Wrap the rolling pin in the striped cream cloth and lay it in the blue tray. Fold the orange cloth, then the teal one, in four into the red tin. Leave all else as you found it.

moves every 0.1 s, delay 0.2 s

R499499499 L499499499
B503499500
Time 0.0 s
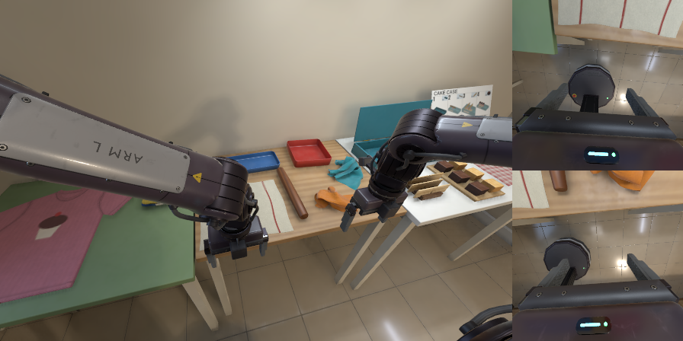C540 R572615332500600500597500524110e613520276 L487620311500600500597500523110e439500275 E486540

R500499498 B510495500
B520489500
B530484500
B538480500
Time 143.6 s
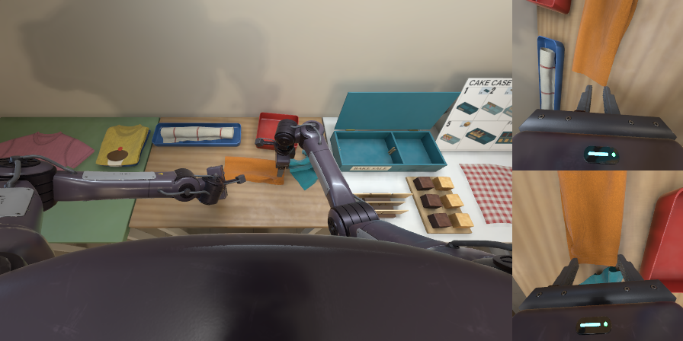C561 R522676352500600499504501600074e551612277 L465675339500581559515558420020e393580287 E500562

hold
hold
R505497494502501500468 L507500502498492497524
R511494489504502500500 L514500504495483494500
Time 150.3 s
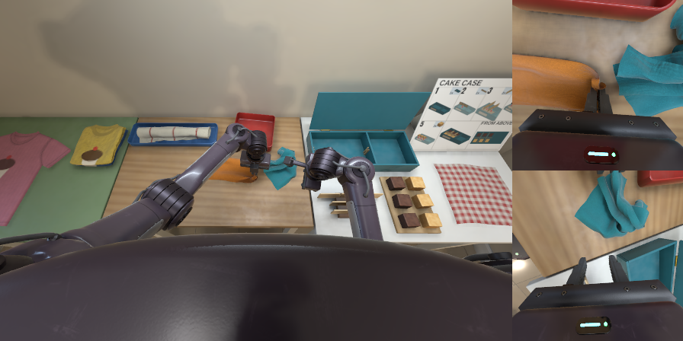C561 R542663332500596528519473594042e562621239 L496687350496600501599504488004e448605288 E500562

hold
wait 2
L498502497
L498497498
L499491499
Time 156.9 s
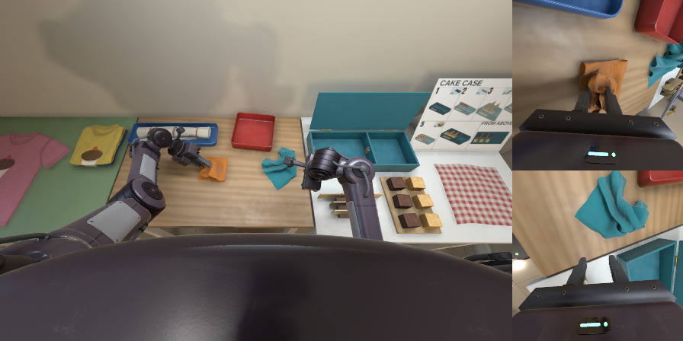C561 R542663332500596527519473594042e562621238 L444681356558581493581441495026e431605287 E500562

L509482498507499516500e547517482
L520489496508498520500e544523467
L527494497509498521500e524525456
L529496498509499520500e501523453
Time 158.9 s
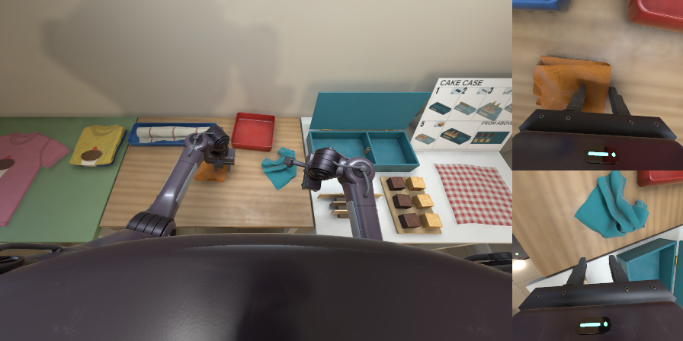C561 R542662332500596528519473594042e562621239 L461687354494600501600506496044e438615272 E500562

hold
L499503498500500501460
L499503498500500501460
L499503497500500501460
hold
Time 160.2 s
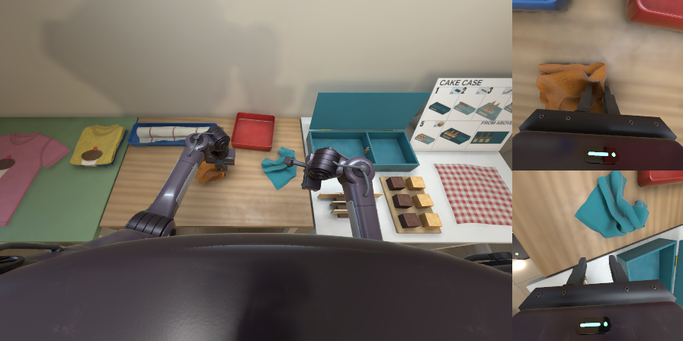C561 R542662332500596528519473594042e562621239 L461687355493600500600507496006e438615273 E500562

hold
hold
hold
L500502498
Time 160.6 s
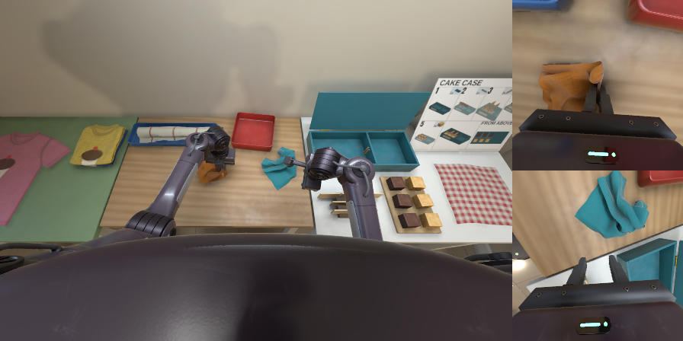C561 R542662332500596528519473594042e562621239 L461687355493600500600507496003e438615273 E500562

L500496498
L500490499
L500486500
L500487499
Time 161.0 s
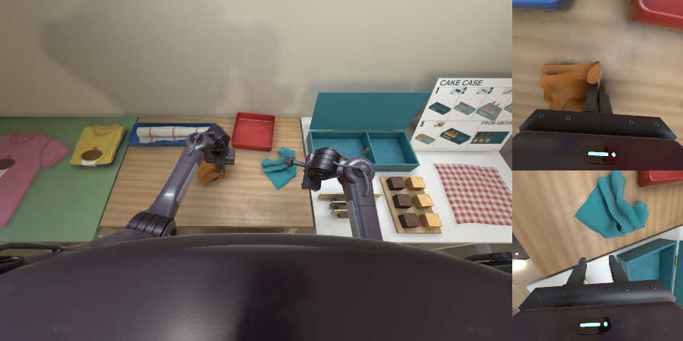C561 R542662332500596527519473594042e562621239 L461685354493600500600507496003e438615272 E500562

L500492498
hold
hold
hold
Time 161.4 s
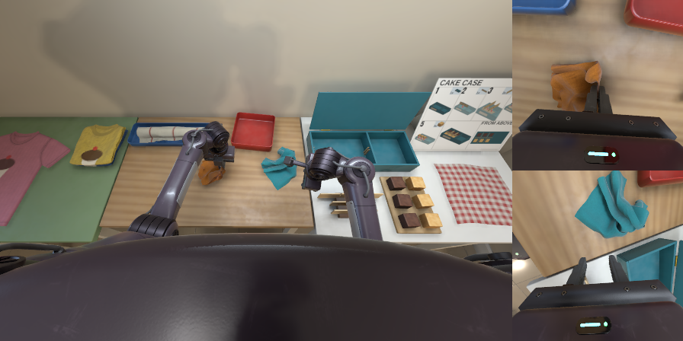C561 R542662332500596527519473594042e562621239 L461682354493600500600507496003e439615271 E500562

hold
L496484500507506498500
L494468501513513496500
L496462503514518498500
L501463508513521501500
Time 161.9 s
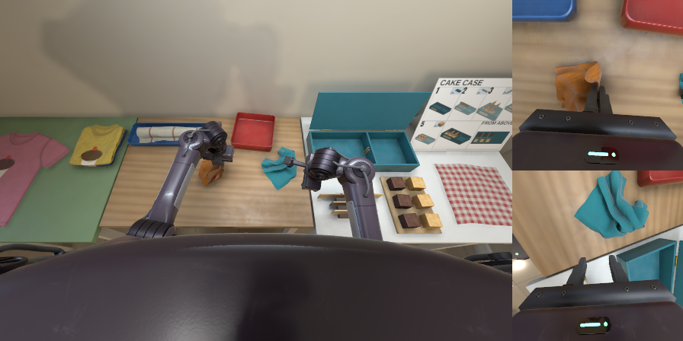C561 R542662332500596527519473594042e562621238 L460675354496599511599505487003e437617265 E500562

L507468515510523505500
L512473519508524507500
L515475521508523508500
L515475520508523508500
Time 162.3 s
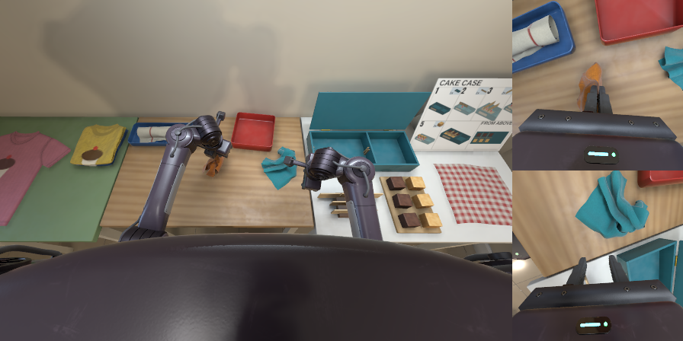C561 R542662332500596528519473594042e562621239 L463661361497596528588515456003e434617267 E500562

L515475519508524508500
L516476520508524508500e486483527
L518478525508524509500e486478532
L520481530508524509500
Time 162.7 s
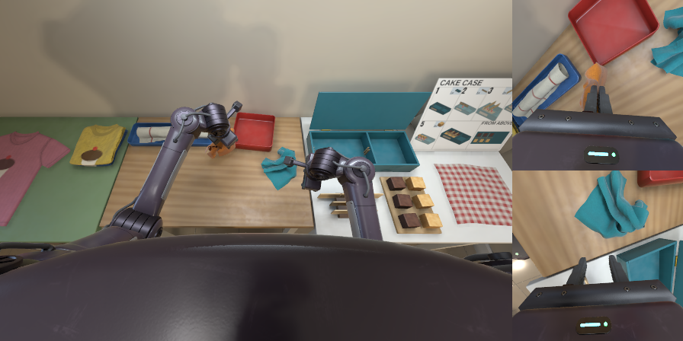C561 R542662332500596528519473594042e562621239 L470650370498591540564532430003e428611277 E500562

L524486536508523509500
L526490541508521509500
L527494543507519508500
L528497544507518508500
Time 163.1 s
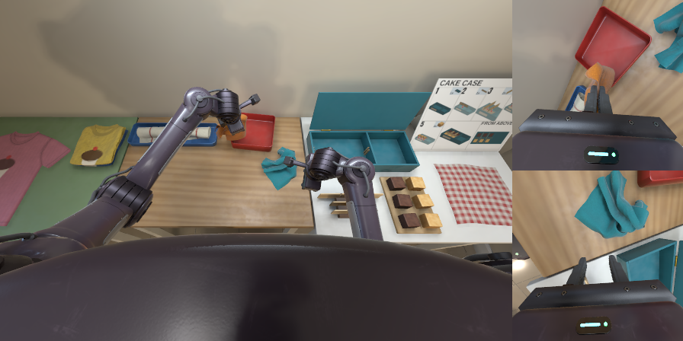C561 R542663332500596528519473594042e562621238 L480645386500586551531548418003e426599292 E500562

L528498545507518508500
L527498544507517508500
L523497536506514506500
L517497526505510504500
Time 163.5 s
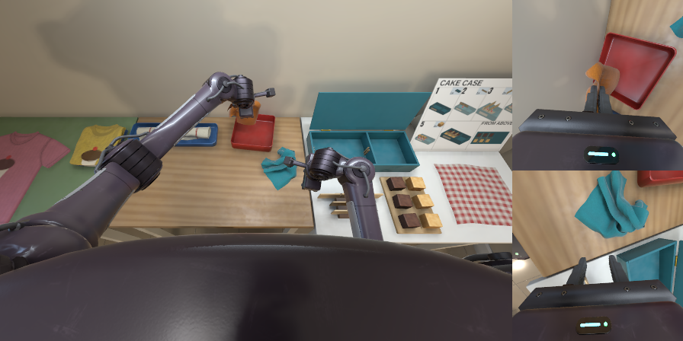C561 R542663332500596527519473594042e562621238 L492644406505581558501558419003e437585305 E500562

L509498512503505502500
L503499502
hold
hold
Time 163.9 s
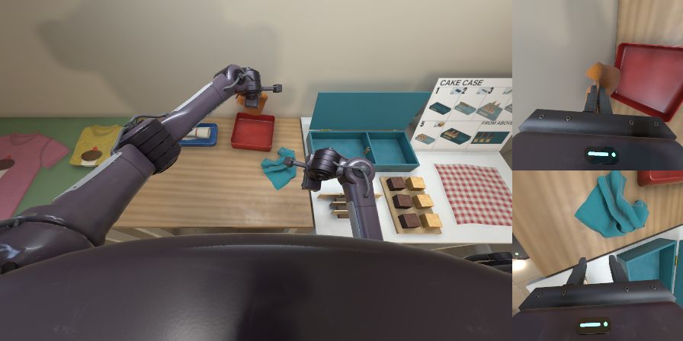C561 R542663332500596527519473594042e562621238 L496644414507579561491562422003e445580308 E500562

hold
hold
L500499497
hold
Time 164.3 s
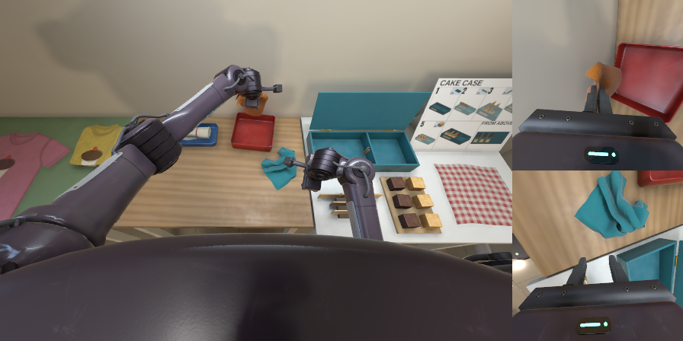C561 R542663332500596527519473594042e562621238 L497644414507579561492561422003e446580308 E500562

L499499497
hold
hold
hold
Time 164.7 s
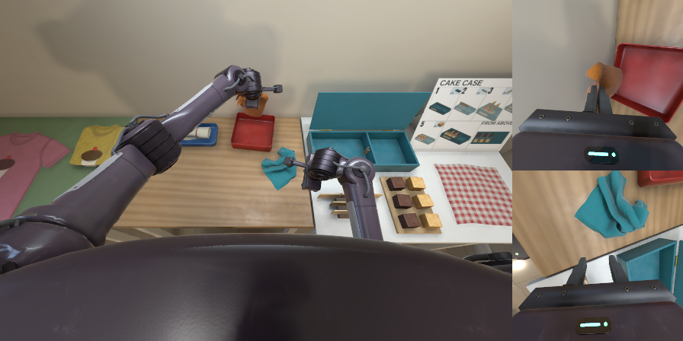C561 R542663332500596528519473594042e562621238 L497644414507579561492561422003e445580308 E500562

hold
hold
L502512493498499499500
L506526488496497499500
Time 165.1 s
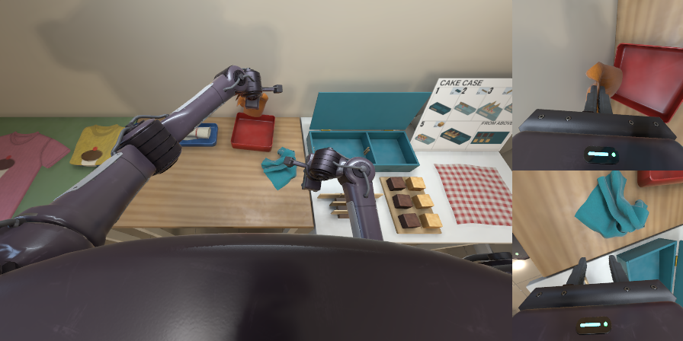C561 R542663332500596527519473594042e562621238 L497644414507579561492561422003e445580308 E500562

L507536483496497498500
L506539479496497498500
L501540475497498499500
L498537471497499500500
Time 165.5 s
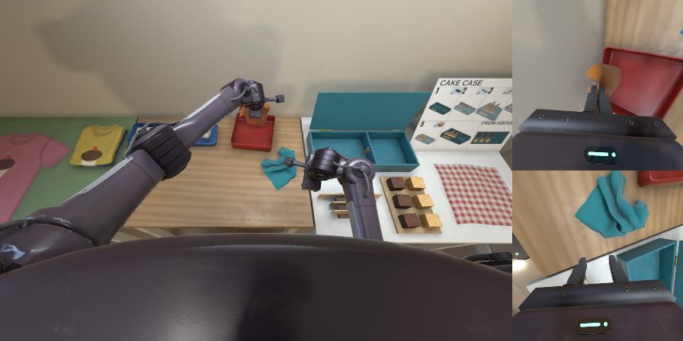C561 R542663332500596527519473594042e562621238 L499659407506583556497556417003e451584305 E500562

L494537468495500500500
L495535469493500500500
L496529473492500501500
L498521479493500501500
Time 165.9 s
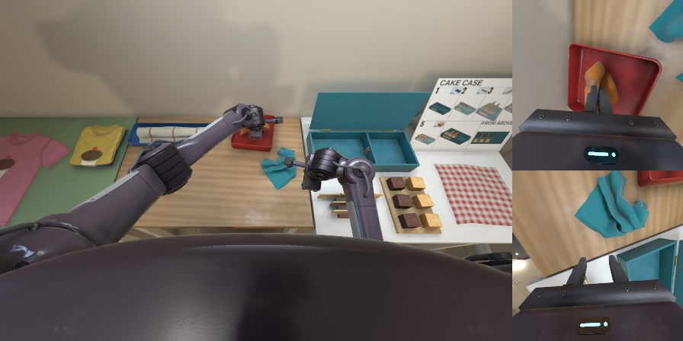C561 R542663332500596528519473594042e562621238 L499676395506587550498550413003e449592300 E500562

L498511487496500501500
hold
hold
hold
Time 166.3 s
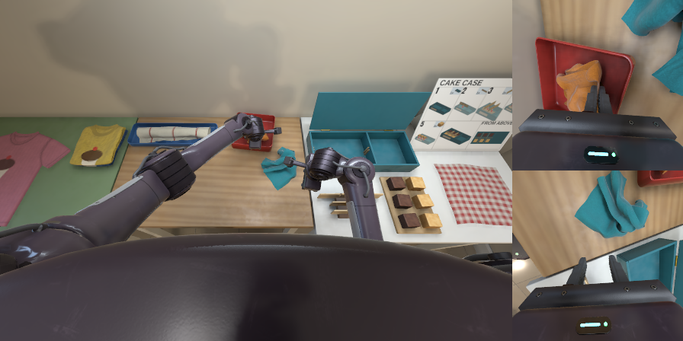C561 R542663332500596527519473594042e562621238 L498682389504590544497544410003e450593299 E500562

hold
hold
L499498500
L498497500
hold
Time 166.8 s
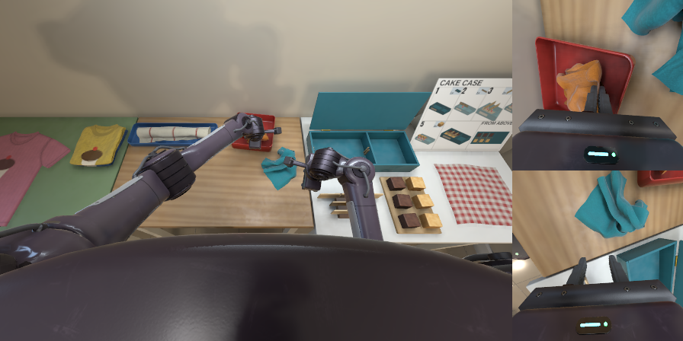C561 R542663332500596527519473594042e562621238 L498682390504590544497544410003e451593299 E500562

L498499498
hold
hold
L499498498500500500515
hold
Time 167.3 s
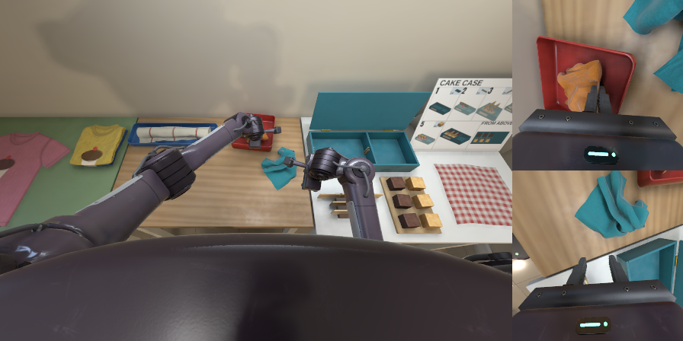C561 R542663332500596527519473594042e562621238 L498682390504590544497544410003e450593299 E500562

L499499498
hold
hold
hold
hold
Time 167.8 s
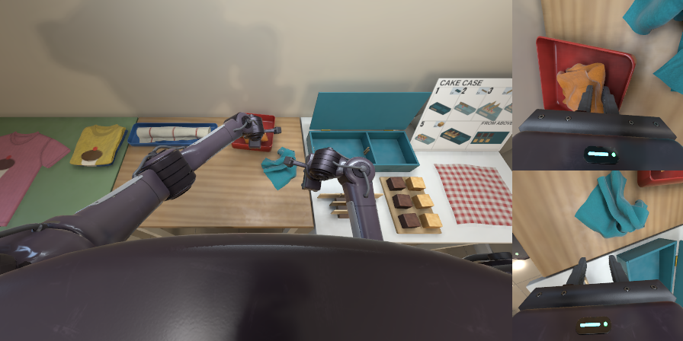C561 R542663332500596527519473594042e562621238 L498682390504590544497544410018e450593299 E500562

hold
L499495497
L499483491
L496470483499499499500
L489463476498496498500
L483462472498492498500
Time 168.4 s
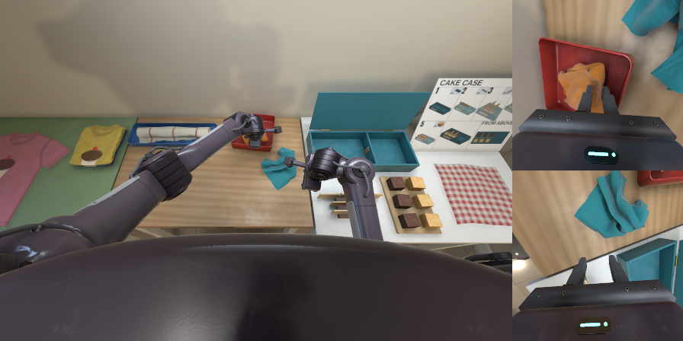C561 R542663332500596527519473594042e562621238 L498677387505590544497544410018e442595298 E500562

L477466469497487497500
L474472470496485496500
L475478474496486496500e492514482
L480484480496488497500
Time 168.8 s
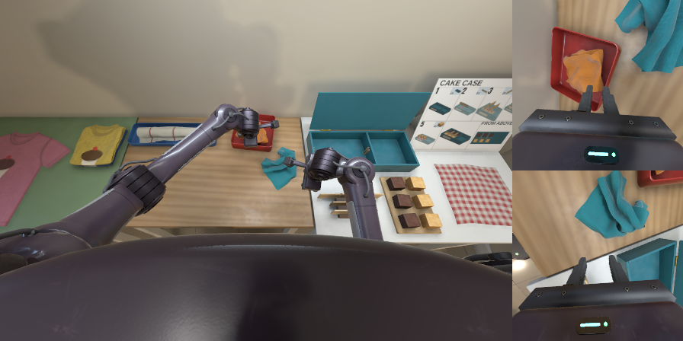C561 R542663332500596527519473594042e562621238 L490662375502591541512541409018e430603289 E500562

L489492489
L497498496499498500500
hold
hold
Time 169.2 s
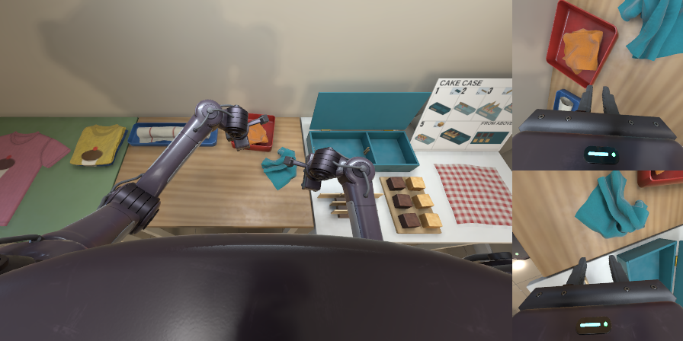C561 R542663332500596528519473594042e562621239 L483656369501593538526536410018e429606285 E500562

hold
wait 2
L500500499
hold
hold
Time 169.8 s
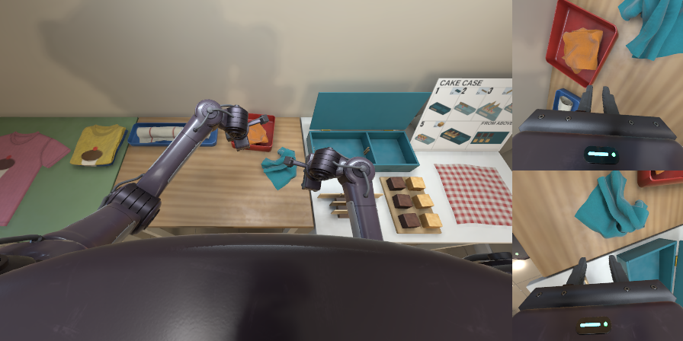C561 R542663332500596528519473594042e562621239 L483656369500593538526536410018e429606285 E500562

L500500501500501500526
L503505511499504499500
L505510524499507499500
L508514534499510499500
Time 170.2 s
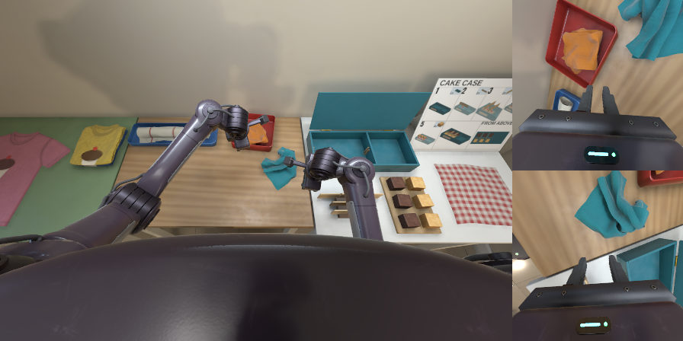C561 R542663332500596528519473594042e562621239 L484657370501593537525536410018e429605287 E500562

L509516540499511498500
L508514537499510498500
L507511530499509499500
R500499498 L506510526499508499500
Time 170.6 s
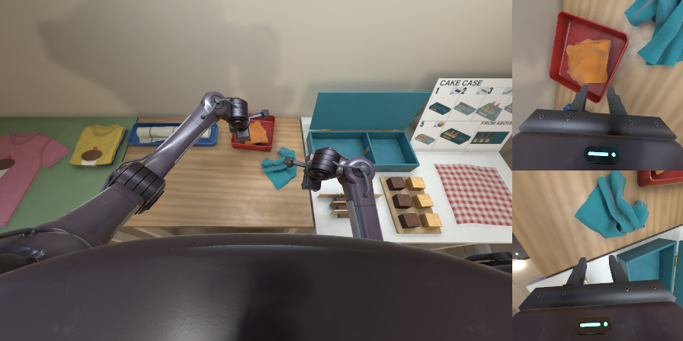C561 R542663332500596527519473594042e562621238 L487664386508594534512533406044e437594299 E500562

L505507520500507499500
L503502517501505499500e532475511
L501499517502503499500e530480506
L502505505500503500500e524485503
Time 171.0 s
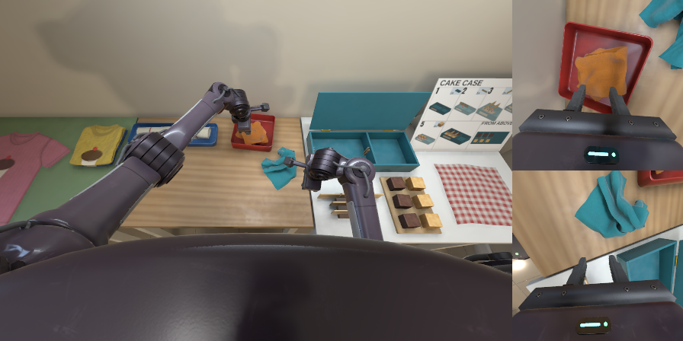C561 R542663332500596527519473594042e562621238 L489668397513594532502532405044e450582306 E500562

L502506494498502500500
hold
hold
hold
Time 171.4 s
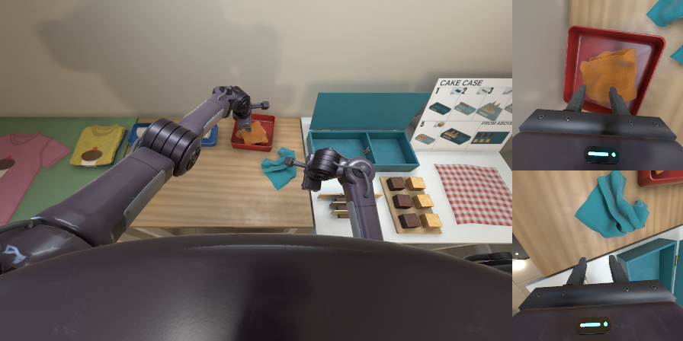C561 R542663332500596527519473594042e562621238 L490670400515594530499531405044e456578307 E500562

hold
R498497504501502501500 L494491496502498500500e484513497
R496495509501504502500 L490488490502498501500e469523494
R495494510501504502500 L489492481501498502500e467521493
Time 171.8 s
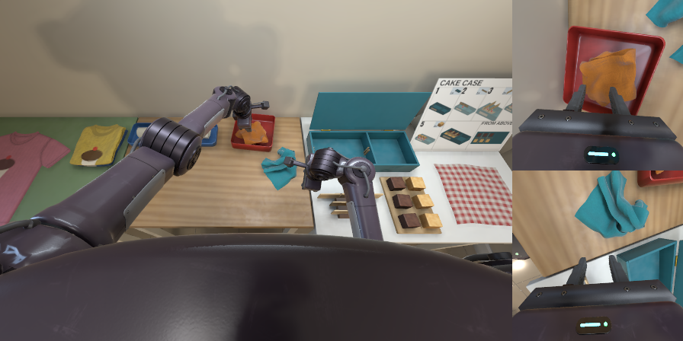C561 R542663332500596528520473594042e562621239 L490669401515594531499532405044e454581306 E500562

R494493511502505503500 L488490482501497501500e470515493
R493490517503507504500 L484483479501496502500e466513491
R492489522503509505500 L481478474502496503500e462514488
R490487527503511506500 L477475471503495503500e463515483
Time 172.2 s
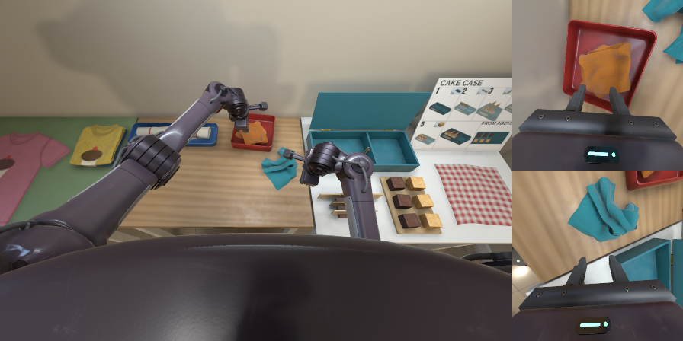C561 R540660337498595530528472592042e560622243 L486664395511593534503534406044e438590302 E500562

R487485531503513507500 L473473469503494503500e467515480
R485486534502514508500 L473473468503493502500
R483489535501515508500 L474477470502494501500
R480491536500516508500 L475480473501495501500
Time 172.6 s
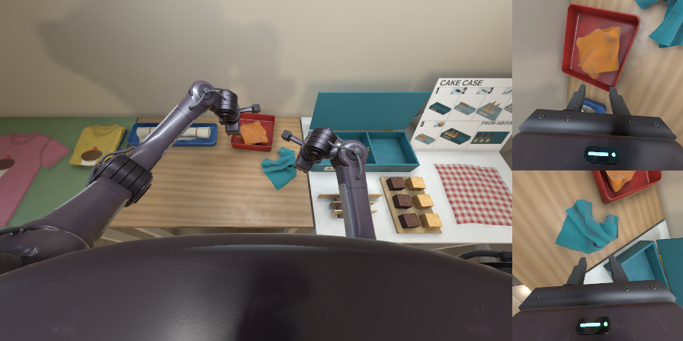C561 R535654351495594534547472584042e556621254 L475653382503592540509539408044e422597293 E500562

R479493536499516508500 L477483475501496500500e483503487
R478494536498515508500 L478485476501496499500e483501488
R478495535497515508500 L478486477500496498500e485501489
R478495535497516508500 L479485478500497498500e473487497
